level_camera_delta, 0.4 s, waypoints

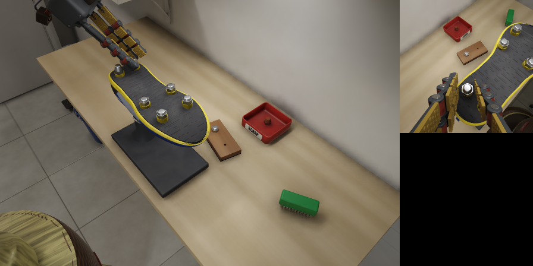R -151 388 564, 59 81 -4, -6 0 -100, 27. Camera 632, 0 75 66, 100 1 0

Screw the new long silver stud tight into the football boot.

R499499496499433500500
